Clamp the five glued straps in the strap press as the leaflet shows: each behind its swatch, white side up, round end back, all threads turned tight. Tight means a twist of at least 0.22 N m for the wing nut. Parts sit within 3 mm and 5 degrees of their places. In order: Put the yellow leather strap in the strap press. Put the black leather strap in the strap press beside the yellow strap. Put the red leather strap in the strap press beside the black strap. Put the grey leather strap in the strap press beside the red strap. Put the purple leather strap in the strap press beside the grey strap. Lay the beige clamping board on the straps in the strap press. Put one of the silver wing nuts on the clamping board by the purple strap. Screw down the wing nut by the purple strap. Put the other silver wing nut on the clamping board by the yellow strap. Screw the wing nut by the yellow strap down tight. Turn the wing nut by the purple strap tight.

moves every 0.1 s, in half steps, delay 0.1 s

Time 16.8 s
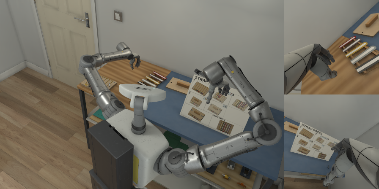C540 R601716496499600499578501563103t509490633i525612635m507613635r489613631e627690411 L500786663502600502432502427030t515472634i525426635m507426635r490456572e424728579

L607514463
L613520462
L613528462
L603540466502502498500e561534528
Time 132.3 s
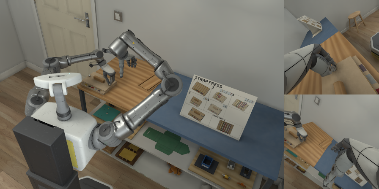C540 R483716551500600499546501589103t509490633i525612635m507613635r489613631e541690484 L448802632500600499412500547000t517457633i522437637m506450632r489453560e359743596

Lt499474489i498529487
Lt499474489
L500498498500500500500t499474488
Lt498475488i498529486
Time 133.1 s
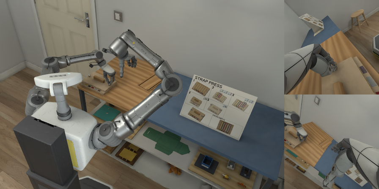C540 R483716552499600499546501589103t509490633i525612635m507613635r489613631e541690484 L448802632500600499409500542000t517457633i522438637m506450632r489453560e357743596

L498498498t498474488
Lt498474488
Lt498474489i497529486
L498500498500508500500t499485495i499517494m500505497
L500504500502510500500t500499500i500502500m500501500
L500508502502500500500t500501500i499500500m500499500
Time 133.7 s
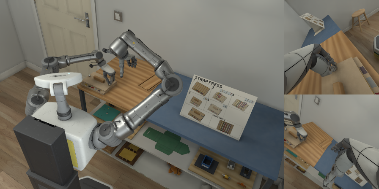C540 R483716552500600499546501589103t509490633i525612635m507613635r489613631e541690484 L448802632500600499410500543000t517457634i522438637m506451632r489453560e357743596

L499508504500488500500
L499502504500484500500t500502500i500500499m500499500
L500492502500486500500t500503500i500500499m500499500
L500476502500490498500t499507500i500496499m500496500
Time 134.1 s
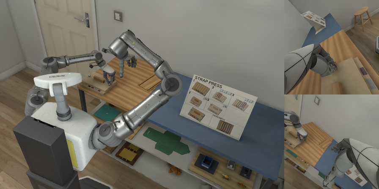C540 R483716552500600499546501589103t509490633i525612635m507613635r489613631e541690484 L448802633499600500406499535000t517457633i522436637m506449632r489453560e355742595

L500454502t498512501i502492499m500485502r500502505
L497432495t497515501i503491499m500482503e498468498
L495412487t499508501i503495499m501486502r500501506e497452495
L486400477t500500501i502502500m501496501r500501506
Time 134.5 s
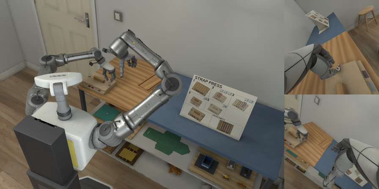C540 R483716552499600499546501589103t509490633i525612635m507613635r489613631e541690484 L448792633500600500405500532024t515470634i524428636m506433634r489455565e353735595

L478396465t500501500i501500500m501496500r500501505
L472410458t499504500i501496500m500494501
L474432458t499509500i500491500m500490501
L478458465t498510500i500490500m500489500r500500501e479474492
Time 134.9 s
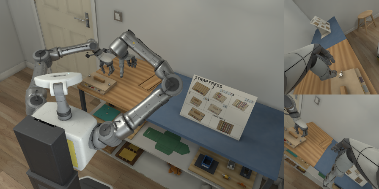C540 R483716552499600499546501589103t509490633i525612635m507613635r489613631e541690484 L444772626500600500405500532031t515473634i526426635m507426635r489456571e345725592

L489480482t498511500i500489500m500489500
L497494493t498511500i500489500m500489500
Li500492500
hold
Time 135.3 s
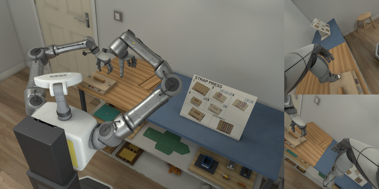C540 R483716552499600499546501589103t509490633i525612635m507613635r489613631e541690484 L442769622500600500405500532059t512487634i526412636m507411636r489456571e343723591

hold
hold
L501496496
hold
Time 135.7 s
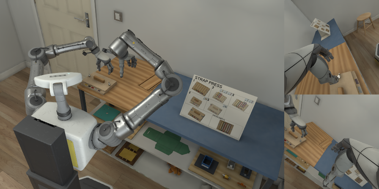C540 R483716552500600499546501589103t509490633i525612635m507613635r489613631e541690484 L442769622500600500405500532063t512489634i526409636m507409636r489456571e343723591

hold
hold
hold
hold
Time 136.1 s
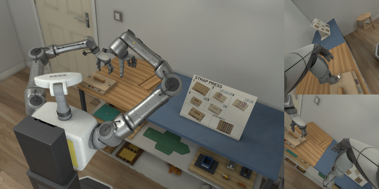C540 R483716552500600499546501589103t509490633i525612635m507613635r489613631e541690484 L442768622500600500405500532063t512489634i526409636m507409636r489456571e343723591

hold
hold
hold
hold
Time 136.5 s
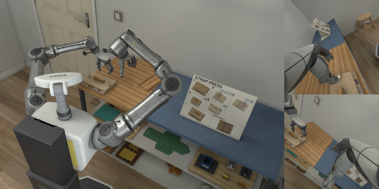C540 R483716552499600499546501589103t509490633i525612635m507613635r489613631e541690484 L442768622500600500405500532063t512489634i526409636m507409636r489456571e343723591

done
